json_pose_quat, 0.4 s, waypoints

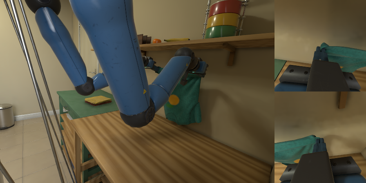R 716 -157 375, 95 1 -31, 1 -100 0, 2. L 709 155 375, 95 0 -31, 0 -100 0, 4. Base. Camera 6 -446 397, 65 73 -21, 75 -65 8
{"right": {"position": [0.716, -0.157, 0.375], "rotation": [0.002, -0.810, -0.003, -0.587], "gripper": 0.002}, "left": {"position": [0.709, 0.155, 0.375], "rotation": [0.002, 0.811, 0.001, 0.585], "gripper": 0.004}, "base": [0.000, 0.000, 0.000]}

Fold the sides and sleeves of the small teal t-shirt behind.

{"right": {"position": [0.669, -0.157, 0.341], "rotation": [0.002, -0.841, -0.001, -0.541], "gripper": 0.003}, "left": {"position": [0.662, 0.155, 0.341], "rotation": [-0.001, 0.842, 0.004, 0.540], "gripper": 0.006}}
